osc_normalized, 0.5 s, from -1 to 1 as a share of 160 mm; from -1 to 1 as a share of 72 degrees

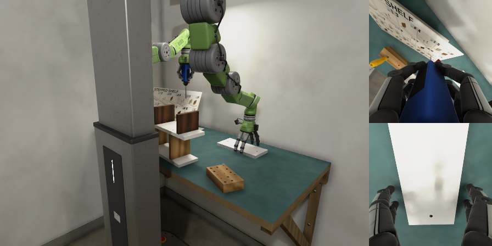R 541 -133 24, 0 0 -100, 100 -4 0, 126, tips 19 -79 144, 18 79 144, -18 79 144, -18 -79 144. L 537 341 355, 0 0 -100, 70 -71 0, 16, tips 19 16 145, 18 -17 146, -18 -19 146, -18 19 146. Base. Camera -538 -749 503, 67 69 -28, 72 -70 0

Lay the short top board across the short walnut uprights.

[-0.001, -0.002, -0.038, 0.000, 0.000, 0.000, -1.00, 0.000, 0.006, 0.008, 0.000, 0.000, 0.000, 0.000, -0.008, 0.007, 0.000, 0.000, 0.000, 0.000, 0.000, 0.000, 0.000, 0.000, 0.000, 0.98, 0.000, 0.000, 0.000, 0.000, -0.006, 0.000, 0.006, -0.001, -0.006, 0.006, 0.006, 0.000, 0.000, 0.000, 0.000]
